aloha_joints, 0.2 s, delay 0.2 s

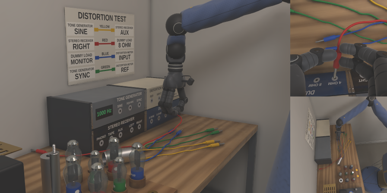R joints 118 46 -129 99 -69 16 46, 787 -395 93, 0 1 -100, -5 100 1, 3, tips 0 -15 159, 15 11 160, -15 11 160. Torso joints 677. Base. Camera -6 528 403, 71 -68 -19, -69 -72 0
[2.053, 0.810, -2.258, 1.721, -1.198, 0.274, 0.800, 0.02, 0.000, -0.015, 0.159, 0.015, 0.011, 0.160, -0.015, 0.011, 0.160, 0.677, 0.000, 0.000, 0.000]

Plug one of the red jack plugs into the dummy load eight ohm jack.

[1.978, 0.856, -2.249, 1.589, -1.197, 0.250, 0.409, 0.00, 0.000, -0.001, 0.150, 0.015, 0.000, 0.154, -0.015, -0.001, 0.154, 0.677, 0.000, 0.000, 0.000]
